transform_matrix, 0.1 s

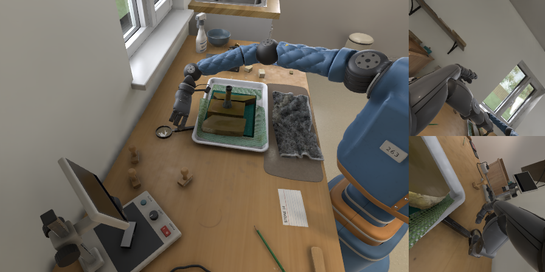R 550 -649 37, 42 -13 -90, 57 81 14, 15, tips 17 25 107, 26 68 108, 6 44 74, -13 40 66. L 403 173 386, -30 -95 9, -92 26 -28, 96, tips 17 13 122, 29 -106 123, 6 -107 125, -18 -107 121. Camera 878 -19 705, -42 -55 -72, -81 58 2
right matrix: -0.711 0.566 0.417 0.550 0.568 0.812 -0.133 -0.649 -0.414 0.143 -0.899 0.037; gripper: 0.015; thumb: 0.017 0.025 0.107; index: 0.026 0.068 0.108; middle: 0.006 0.044 0.074; ring: -0.013 0.040 0.066
left matrix: -0.241 -0.924 -0.298 0.403 0.165 0.263 -0.951 0.173 0.956 -0.278 0.089 0.386; gripper: 0.096; thumb: 0.017 0.013 0.122; index: 0.029 -0.106 0.123; middle: 0.006 -0.107 0.125; ring: -0.018 -0.107 0.121

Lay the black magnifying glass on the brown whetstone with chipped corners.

right matrix: -0.711 0.567 0.417 0.554 0.568 0.812 -0.135 -0.650 -0.415 0.141 -0.899 0.021; gripper: 0.016; thumb: 0.017 0.024 0.108; index: 0.026 0.068 0.109; middle: 0.006 0.044 0.075
left matrix: -0.242 -0.923 -0.298 0.403 0.167 0.263 -0.950 0.173 0.956 -0.280 0.090 0.387
